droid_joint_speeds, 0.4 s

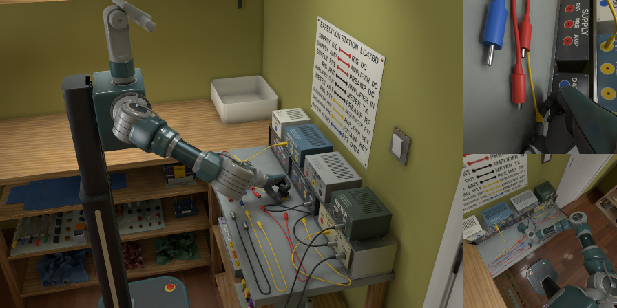R joints 66 37 -109 99 -3 -55 44, 585 -99 2, 54 -45 -71, 64 77 0, 1, tips 18 35 106, 19 58 107, 7 43 71, -10 40 63, -21 39 56. Torso joints 728. Base. Camera 72 -1411 1031, 19 84 -51, 97 -23 -1

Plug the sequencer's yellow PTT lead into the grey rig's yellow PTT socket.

[0.09, 0.06, 0.03, 0.14, 0.11, -0.06, -0.09, 1.00, -0.004, -0.019, 0.015, -0.004, 0.016, 0.017, 0.000, 0.000, -0.009, 0.000, 0.000, -0.007, -0.001, 0.000, -0.006, 0.000, 0.000, 0.000, 0.000]
